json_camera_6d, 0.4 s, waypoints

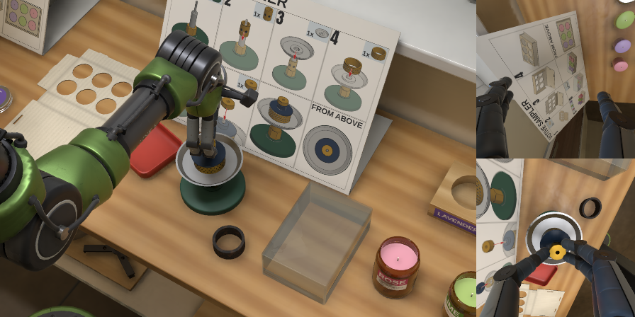R -49 -30 1300, 2 68 74, -20 72 -66, 17, tips 0 -17 144, 12 17 146, -12 18 146. L -506 -425 1437, 12 18 98, -78 63 -2, 126, tips 0 75 145, 12 -74 147, -12 -74 147. Base. Camera 1154, -4 -60 -80
{"right": {"position": [-0.049, -0.030, 1.300], "rotation": [0.979, 0.135, -0.156, -0.204, 0.725, -0.658], "gripper": 0.017, "thumb": [0.000, -0.017, 0.144], "index": [0.012, 0.017, 0.146], "middle": [-0.012, 0.018, 0.146]}, "left": {"position": [-0.506, -0.425, 1.437], "rotation": [0.618, 0.756, -0.216, -0.777, 0.630, -0.017], "gripper": 0.126, "thumb": [0.000, 0.075, 0.145], "index": [0.012, -0.074, 0.147], "middle": [-0.012, -0.074, 0.147]}, "base": [0.000, 0.000, 0.000]}

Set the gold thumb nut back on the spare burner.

{"right": {"position": [-0.052, -0.028, 1.300], "rotation": [0.779, -0.523, 0.345, 0.616, 0.541, -0.572], "gripper": 0.031, "thumb": [0.000, -0.025, 0.144], "index": [0.012, 0.024, 0.146], "middle": [-0.012, 0.025, 0.146]}, "left": {"position": [-0.506, -0.425, 1.437], "rotation": [0.618, 0.756, -0.215, -0.777, 0.630, -0.017], "gripper": 0.126, "thumb": [0.000, 0.075, 0.145], "index": [0.012, -0.074, 0.147], "middle": [-0.012, -0.074, 0.147]}, "base": [0.000, 0.000, 0.000]}
